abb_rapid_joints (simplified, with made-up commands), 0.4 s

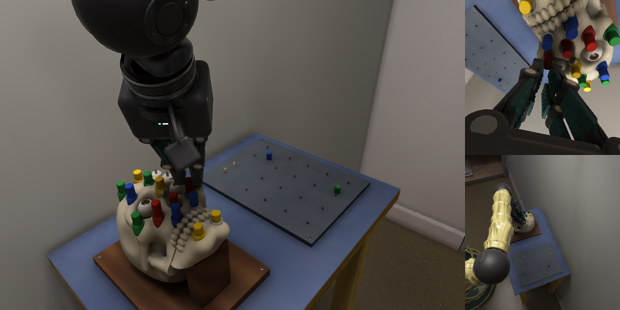R joints 133 11 69 116 -74 -81 131, 572 99 178, 35 -24 -91, 59 81 1, 10. Torso joints 461. Camera 240 244 414, 71 -46 -54, -57 -82 -5
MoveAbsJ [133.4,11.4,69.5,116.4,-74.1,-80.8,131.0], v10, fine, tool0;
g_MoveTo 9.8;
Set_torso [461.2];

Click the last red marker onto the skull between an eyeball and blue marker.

MoveAbsJ [132.4,11.1,69.3,116.5,-74.8,-80.9,131.4], v20, fine, tool0;
g_MoveTo 0.3;
